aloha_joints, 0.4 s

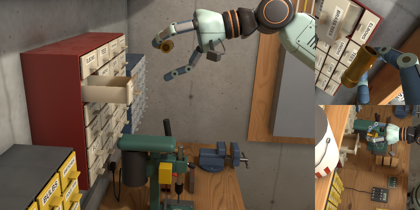R joints 15 -10 61 19 50 -15, 498 -59 1692, 97 -1 -25, 25 0 97, 63, tips 0 -85 140, 18 0 144, -16 -2 143. Torso joints 307. Camera 429 626 1782, 9 -94 -33, -99 -10 1
[0.260, -0.172, 1.063, 0.325, 0.869, -0.259, 0.44, 0.000, -0.085, 0.140, 0.018, 0.000, 0.144, -0.016, -0.002, 0.143, 0.307]

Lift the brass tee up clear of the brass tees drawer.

done
